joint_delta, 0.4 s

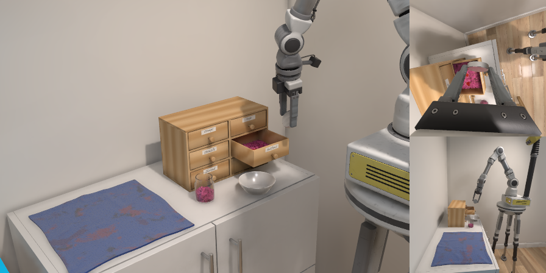R joints 6 28 12 129 -57 23 -13, 430 -23 196, 20 -22 -96, -92 30 -26, 50. Torso joints 408. Camera -443 902 662, 75 -54 -38, -60 -80 -5

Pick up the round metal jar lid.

R368607492289471836398497
